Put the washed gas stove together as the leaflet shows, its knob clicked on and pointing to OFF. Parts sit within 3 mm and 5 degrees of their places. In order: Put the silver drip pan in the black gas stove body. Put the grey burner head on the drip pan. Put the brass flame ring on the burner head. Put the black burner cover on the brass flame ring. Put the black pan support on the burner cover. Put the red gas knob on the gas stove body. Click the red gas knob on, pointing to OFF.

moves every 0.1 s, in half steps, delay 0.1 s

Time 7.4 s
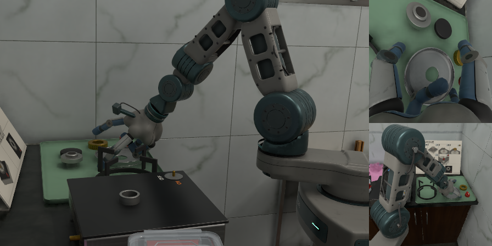C515 R461607566444579525541499591154t500413658i593500658m500586659r524500599e537500527

R500484497m500495501
R500470500m500500499
R499458502m500507497
R499454502
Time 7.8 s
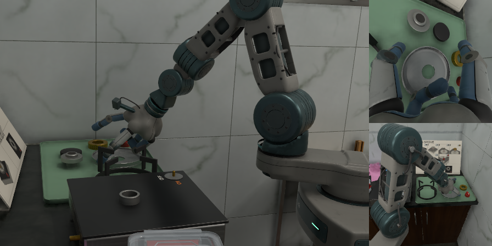C515 R461601566444579525540500591151t500413658i593500658m500582659r523500599e541498524

R500454500m500505499
R500464500
R500478500
R499490502
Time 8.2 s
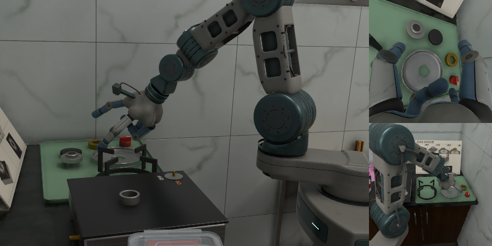C515 R461594566444579525540500591156t500413658i593500658m500587658r523500599e545497521

hold
hold
hold
R500506503
R499512504
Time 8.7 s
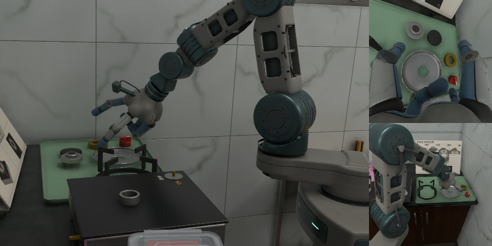C515 R461594566444579525540500591156t500413658i593500658m500587658r523500599e545497522

R498524506
R498532506
R500540503
R499542502
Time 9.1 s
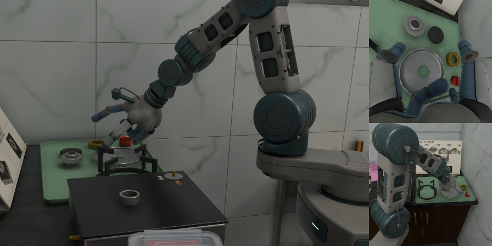C515 R460600567444579525541500591156t500413658i593500658m500587658r523500599e541498525

R500534500
R500524500
R500514500
R500508500
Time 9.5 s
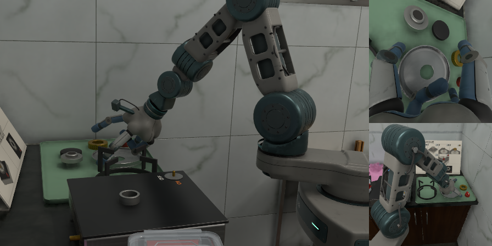C515 R460606568444579525541500591156t500413658i593500658m500587658r523500599e537500527

hold
hold
hold
Rt500507500m500493502
Rm500492502
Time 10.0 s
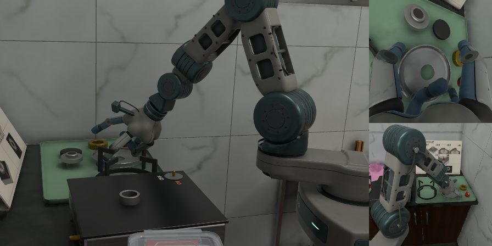C515 R460606567444579525541500591153t500414658i593500658m500587658r523500599e537500528

Rt500507500
Rm500494501
Rt500503500m500495500
R500500500t500503499
Rm500496500
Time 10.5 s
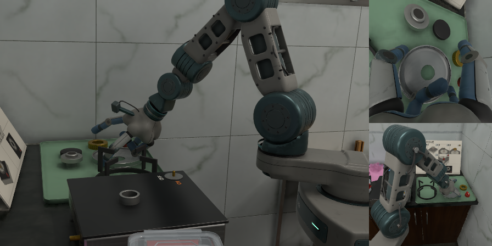C515 R460606567444579525540500591137t500422657i593500658m500577659r523500599e537500528

Rm500495500
R500500500t500501500
Rt500500501
Rt500500502
hold
Rt500502502
R500498500
R500492500
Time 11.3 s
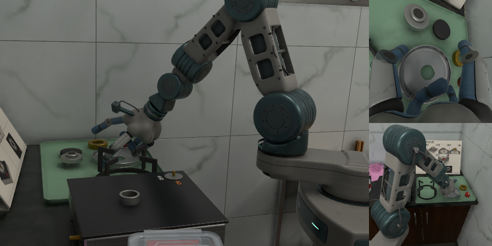C515 R460606567444579524540500591136t500420658i593500658m500576659r523500599e537500528

R500476500
R500458497
R502436491
R504420482
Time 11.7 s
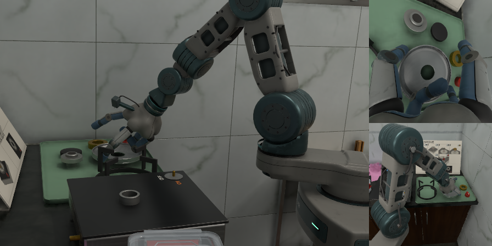C515 R460600567444579524540500591136t500421659i593500658m500576659r523500599e543497523

R506412469500498500500
R507412455
R511420437500498500500
R513430424501496498500
